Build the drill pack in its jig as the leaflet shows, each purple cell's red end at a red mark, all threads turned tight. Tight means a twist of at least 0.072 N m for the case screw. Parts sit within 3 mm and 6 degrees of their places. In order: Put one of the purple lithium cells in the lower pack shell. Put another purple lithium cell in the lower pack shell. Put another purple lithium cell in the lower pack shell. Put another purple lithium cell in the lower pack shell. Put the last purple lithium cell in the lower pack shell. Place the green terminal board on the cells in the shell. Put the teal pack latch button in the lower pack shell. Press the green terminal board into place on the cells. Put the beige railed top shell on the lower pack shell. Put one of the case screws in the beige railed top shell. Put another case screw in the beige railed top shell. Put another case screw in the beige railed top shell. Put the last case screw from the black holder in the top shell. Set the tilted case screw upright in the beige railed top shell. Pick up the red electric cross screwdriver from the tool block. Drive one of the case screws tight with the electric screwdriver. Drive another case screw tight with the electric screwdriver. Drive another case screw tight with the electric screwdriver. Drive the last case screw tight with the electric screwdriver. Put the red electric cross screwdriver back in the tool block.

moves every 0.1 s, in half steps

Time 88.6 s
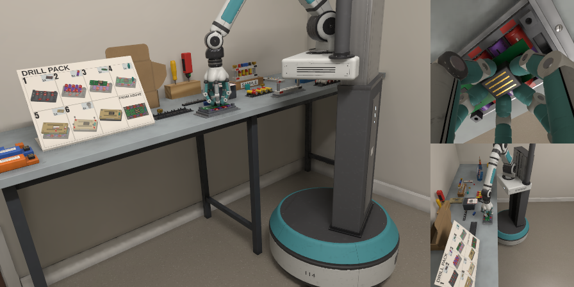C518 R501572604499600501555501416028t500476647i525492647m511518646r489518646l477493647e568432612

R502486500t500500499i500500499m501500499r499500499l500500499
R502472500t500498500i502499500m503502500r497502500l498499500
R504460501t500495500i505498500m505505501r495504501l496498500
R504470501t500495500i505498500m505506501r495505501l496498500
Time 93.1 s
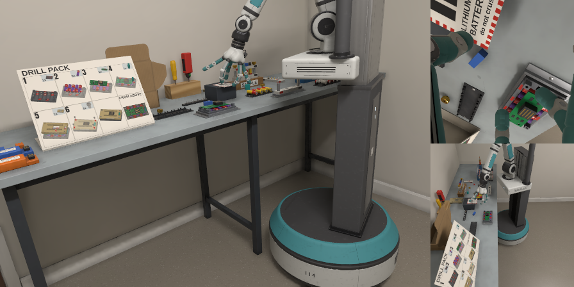C518 R515555638464593507501508400082t500444647i609465633m526536647r473538647l387464630e601418621

R517496530496528513500t500510500m493490500r507490500
R515496532495528507500t500511500m493490500r507490500
R515494532492528503500t500511500m493490500r507490500
R515494532492528503500t500511499m493490499r507490499
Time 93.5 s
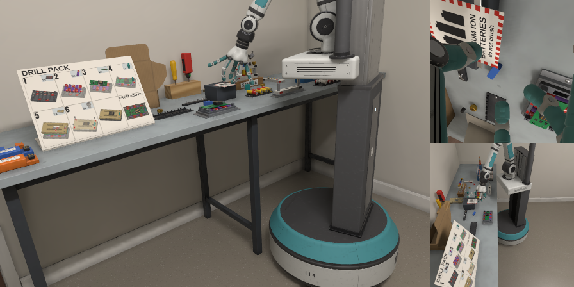C518 R518554645460591511480503402055t500457647i609465633m518525647r481526647l387464630e604418622

R515494530492528503500t500511499m493490499r507490499
R515494530490528504500t500511500m496495500r507490500
R515494532490530504500t500511500m497496500r503496500
R515496532493530505500t500511500m497496500r503496500
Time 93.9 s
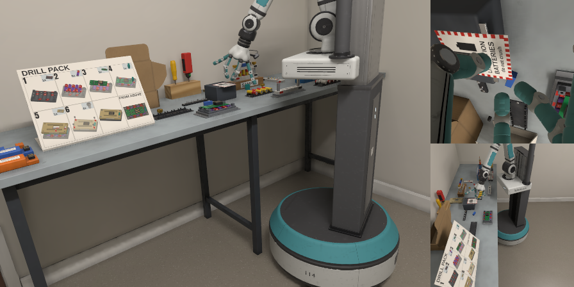C518 R520553651460591514458495409032t500470647i609465633m512517647r488516647l387464630e606417622

R515496532493530505500t500511500
R515494532491530506500t500501499m499498499r502497499
R515494532491530506500t500505497i502499498m496494497r505494497l501500501
R515494530493530505500t500502500i504499496m500499500r501499500l500500499
